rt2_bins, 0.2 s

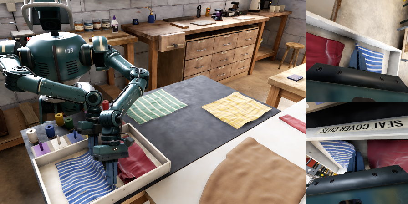R 544 126 37, 47 -15 -87, -34 88 -33, 2. L 702 184 36, 56 -9 -82, 34 -88 33, 3. Base. Camera 1248 169 651, -83 23 -50, 26 97 2

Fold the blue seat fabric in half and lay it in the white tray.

0 128 130 128 129 129 128 252 128 129 128 130 127 128 253 128 128 128
